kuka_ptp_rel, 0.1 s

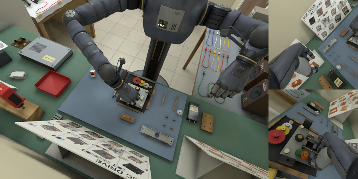R joints 78 42 -93 96 106 -51 -34, 494 -86 32, -12 2 -99, 17 99 0, 6, tips 18 31 107, 18 60 108, 7 44 64, -10 42 58, -22 41 52. L joints 102 63 -78 117 85 -77 34, 502 223 275, 0 0 -100, -93 38 0, 15, tips 15 -26 124, 15 -68 126, 7 -44 74, -10 -40 66, -21 -39 60. Torso joints 654. Camera 869 -32 708, -54 -6 -84, -26 96 10

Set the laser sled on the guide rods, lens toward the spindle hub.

R: GRIP(7.8)
R: SET_middle({middle_x 0.0, middle_y -0.1, middle_z 1.4})
R: SET_ring({ring_x 0.1, ring_y -0.3, ring_z 1.9})
R: SET_little({little_x 0.4, little_y 0.1, little_z 1.6})
L: GRIP(15.1)
